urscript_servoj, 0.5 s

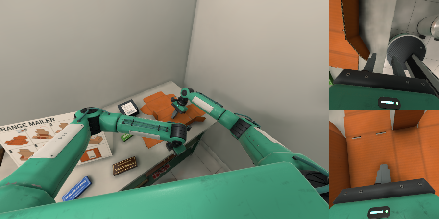R joints 47 29 -54 74 82 -87 -84, 616 -152 18, -23 45 -86, 90 44 0, 0. L joints 68 3 -101 108 61 -89 43, 366 -96 51, 9 3 -100, -91 -41 -9, 44. Torso joints 744. Base. Head -9 49. Camera 131 -13 672, 65 -10 -75, -15 -99 0
servoj([0.8267, 0.5119, -0.9341, 1.2921, 1.4364, -1.5167, -1.4734]) # right
rq_move(255) # right
servoj([1.1952, 0.0586, -1.7586, 1.8927, 1.0725, -1.5608, 0.7442]) # left
rq_move(152) # left
set_torso([0.744])
set_base([0.000, 0.000, 0.0000])
set_head([-0.1516, 0.8484])

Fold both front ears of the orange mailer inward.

servoj([0.8207, 0.5083, -0.9395, 1.2835, 1.4289, -1.5091, -1.4758]) # right
rq_move(254) # right
servoj([1.1950, 0.0602, -1.7585, 1.8898, 1.0800, -1.5636, 0.7405]) # left
set_base([0.000, 0.000, -0.0003])
